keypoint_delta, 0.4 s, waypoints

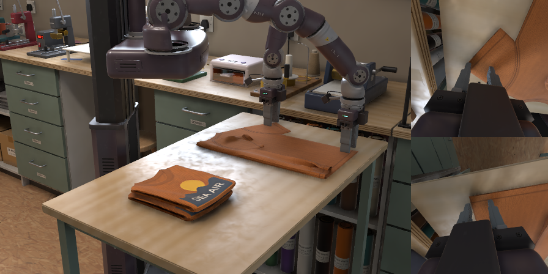R 426 557 1408, 1 100 1, -59 1 -81, 39. L 224 557 1654, 0 100 0, -60 0 -80, 39. Base. Camera 578, 0 35 94, 100 1 0

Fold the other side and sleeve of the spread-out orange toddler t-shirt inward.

R500505500501500499501500499 L500504500
